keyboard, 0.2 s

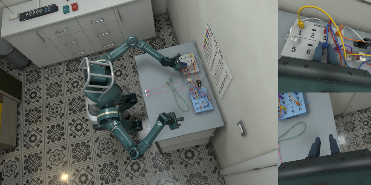R 36 1532 406, 43 90 9, 19 1 -98, 25. L 126 1641 924, 75 64 14, 19 -1 -98, 15. Base. Camera 1699, -15 91 39, 99 16 0

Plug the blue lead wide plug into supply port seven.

L> f7 x15
